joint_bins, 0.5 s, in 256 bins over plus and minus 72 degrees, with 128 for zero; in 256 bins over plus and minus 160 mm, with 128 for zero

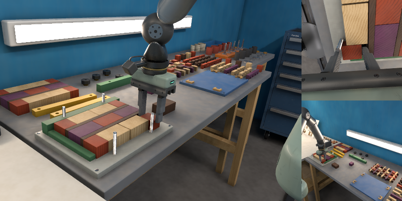R joints -16 33 7 116 -8 31 -61, 462 173 52, 0 0 -100, 100 0 0, 46. Torso joints 515. Base. Camera 100 683 351, 54 -75 -38, -79 -60 7

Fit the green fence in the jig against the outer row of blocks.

124 118 129 145 128 122 134 108 128 128 128 128
